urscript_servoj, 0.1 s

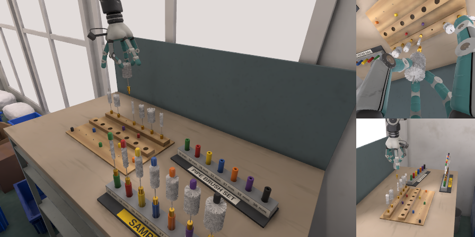R joints -37 45 68 -12 70 18, 614 359 306, 8 -18 -98, 92 39 1, 31, tips 0 -23 146, 96 -31 141, 13 19 147, -15 20 145, -100 -32 140. Torso joints 841. Base. Camera 288 -454 517, 52 71 -47, 81 -58 2
servoj([-0.6454, 0.7798, 1.1786, -0.2033, 1.2284, 0.3159])
rq_move(205)
set_thumb([0.000, -0.023, 0.146])
set_index([0.096, -0.031, 0.141])
set_middle([0.013, 0.019, 0.147])
set_ring([-0.015, 0.020, 0.145])
set_little([-0.100, -0.032, 0.140])
set_torso([0.841])
set_base([0.000, 0.000, 0.0000])

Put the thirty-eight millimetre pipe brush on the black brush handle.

servoj([-0.5770, 0.7006, 1.2628, -0.2082, 1.2127, 0.2463])
rq_move(230)
set_thumb([0.000, -0.006, 0.137])
set_index([0.090, -0.029, 0.145])
set_middle([0.004, 0.004, 0.138])
set_ring([-0.006, 0.009, 0.139])
